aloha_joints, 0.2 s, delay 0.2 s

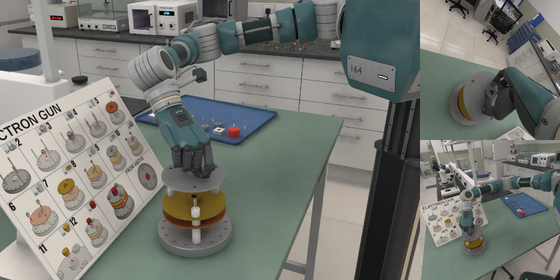R joints 76 33 -79 86 108 -69 -56, 531 3 139, -1 1 -100, -20 98 1, 14, tips 17 26 107, 17 66 108, 6 45 63, -10 43 56, -22 42 51. Torso joints 751. Base. Camera 805 634 523, -40 -82 -41, -90 44 -1
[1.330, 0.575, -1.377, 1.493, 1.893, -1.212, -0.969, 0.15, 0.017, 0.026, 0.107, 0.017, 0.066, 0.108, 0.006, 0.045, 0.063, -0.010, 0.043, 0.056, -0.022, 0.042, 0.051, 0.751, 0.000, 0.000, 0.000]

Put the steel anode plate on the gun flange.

[1.322, 0.557, -1.378, 1.474, 1.884, -1.205, -0.976, 0.00, 0.017, 0.038, 0.102, 0.020, 0.051, 0.098, 0.006, 0.045, 0.063, -0.010, 0.043, 0.056, -0.022, 0.042, 0.051, 0.752, 0.000, 0.000, -0.001]
